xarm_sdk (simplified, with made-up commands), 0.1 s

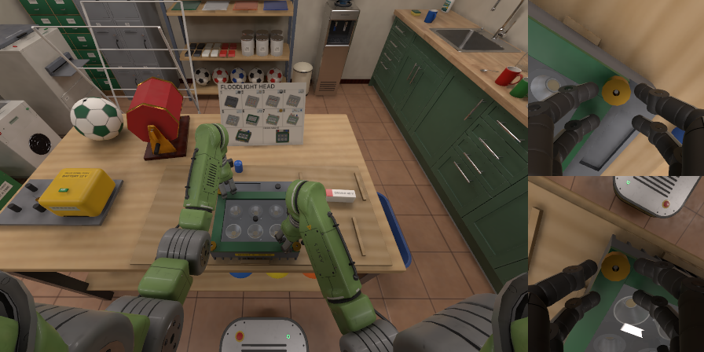R 370 -95 125, 0 0 -100, -46 89 0, 35, tips 18 -25 147, 18 25 147, -18 25 147, -18 -25 146. L 572 149 125, 0 0 -100, 85 53 0, 34, tips 18 25 147, 18 -25 147, -18 -25 147, -18 25 146. Base. Head 0 52. Camera 109 0 790, 62 0 -79, 0 -100 0
right.set_servo_cartesian([370.3, -94.8, 125.2, 179.9, -0.1, -152.7])
right.set_gripper_position(234)
right.move_thumb(17.9, -25.3, 146.7)
right.move_index(18.4, 25.5, 147.1)
right.move_middle(-18.4, 25.2, 147.0)
right.move_ring(-18.4, -24.9, 146.3)
left.set_servo_cartesian([572.3, 149.4, 125.0, -179.8, -0.1, 121.9])
left.set_gripper_position(229)
left.move_thumb(18.5, 25.0, 146.5)
left.move_index(18.4, -24.9, 146.8)
left.move_middle(-18.4, -24.5, 146.6)
left.move_ring(-18.4, 25.2, 146.4)
base.move(0.0, 0.0, 0.0)
head.move(0.1, 51.6)

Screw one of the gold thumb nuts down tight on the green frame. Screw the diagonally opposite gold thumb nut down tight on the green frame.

right.set_servo_cartesian([363.4, -87.8, 125.7, 179.8, -0.1, -122.2])
right.set_gripper_position(232)
right.move_thumb(17.9, -25.1, 146.7)
right.move_index(18.4, 25.3, 147.1)
right.move_middle(-18.4, 24.2, 146.1)
right.move_ring(-18.4, -25.0, 146.3)
left.set_servo_cartesian([578.6, 156.4, 125.1, -180.1, 0.2, 152.9])
left.move_thumb(18.5, 25.6, 147.0)
left.move_index(18.4, -24.7, 146.8)
left.move_middle(-18.4, -23.9, 145.9)
left.move_ring(-18.4, 24.7, 147.1)
base.move(0.1, 0.0, 0.0)
